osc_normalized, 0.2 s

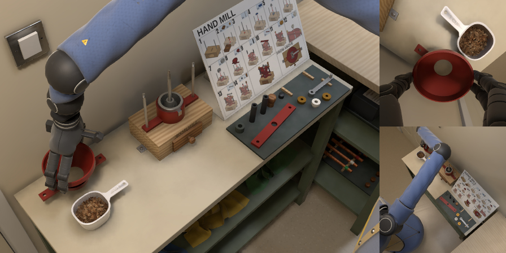R 871 118 117, 18 6 -98, -36 93 -1, 127, tips 0 -76 177, 15 74 179, -15 74 178. Base. Camera 243 515 1095, 34 -53 -78, -84 -55 0

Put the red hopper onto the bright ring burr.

[-0.199, -0.189, 0.162, 0.000, 0.000, 0.000, -0.47, 0.000, 0.000, 0.000, 0.000, 0.000, 0.000, 0.000, 0.000, 0.000, 0.000, 0.000, 0.000]
